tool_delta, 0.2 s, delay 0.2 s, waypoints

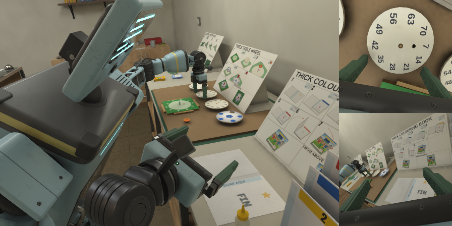R 47 259 381, 64 14 75, 69 33 -65, 110. L 134 479 1264, 2 100 -2, 33 -2 -94, 110. Base. Camera 520, -4 42 91, 100 9 0

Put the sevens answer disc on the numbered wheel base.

R500500500 L508501504500500500500 B500500500
